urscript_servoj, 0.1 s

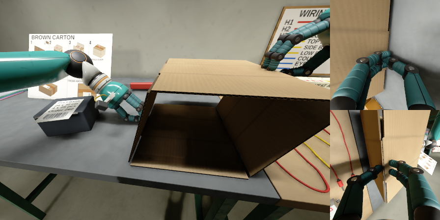R joints 65 71 -50 88 125 -70 -68, 502 -213 189, 1 71 -71, -1 71 71, 14, tips 0 -15 146, 12 16 148, -12 16 147. L joints 49 46 -41 82 98 -66 -65, 500 120 20, 0 -69 -72, -1 72 -69, 0, tips 0 4 143, 12 4 144, -12 5 143. Torso joints 476. Base. Head 7 32. Camera 197 10 250, 84 10 -53, 11 -99 0
servoj([1.1348, 1.2460, -0.8745, 1.5299, 2.1885, -1.2281, -1.1863]) # right
rq_move(226) # right
set_thumb([0.000, -0.015, 0.146]) # right
set_index([0.012, 0.016, 0.148]) # right
set_middle([-0.012, 0.016, 0.147]) # right
servoj([0.8563, 0.8041, -0.7083, 1.4235, 1.7093, -1.1576, -1.1322]) # left
rq_move(255) # left
set_thumb([0.000, 0.004, 0.143]) # left
set_index([0.012, 0.004, 0.144]) # left
set_middle([-0.012, 0.005, 0.143]) # left
set_torso([0.476])
set_base([0.000, 0.000, 0.0000])
set_head([0.1146, 0.5571])

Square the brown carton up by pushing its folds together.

servoj([1.1562, 1.2180, -0.8858, 1.5838, 2.1516, -1.1949, -1.1095]) # right
rq_move(255) # right
set_thumb([0.000, -0.012, 0.145]) # right
set_index([0.012, 0.012, 0.146]) # right
set_middle([-0.012, 0.012, 0.146]) # right
servoj([0.8472, 0.8185, -0.6998, 1.4558, 1.7147, -1.1541, -1.1190]) # left
rq_move(254) # left
set_thumb([0.000, -0.014, 0.132]) # left
set_index([0.012, 0.015, 0.137]) # left
set_middle([-0.012, 0.015, 0.137]) # left
